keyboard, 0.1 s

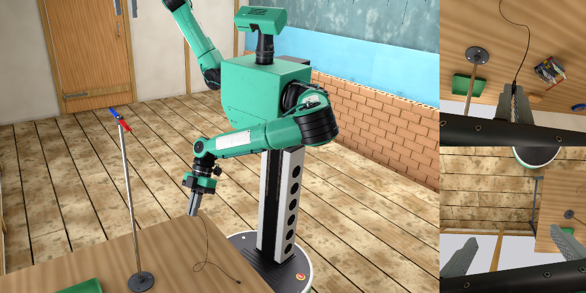R -357 146 1447, 0 100 0, 67 0 -74, 110. L -88 698 943, -23 87 -44, 71 -16 -69, 6. Base. Camera 1716, 0 44 90, 100 0 0

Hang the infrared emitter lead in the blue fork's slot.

L> a2 r24 w1 k2 q2 j2 x5
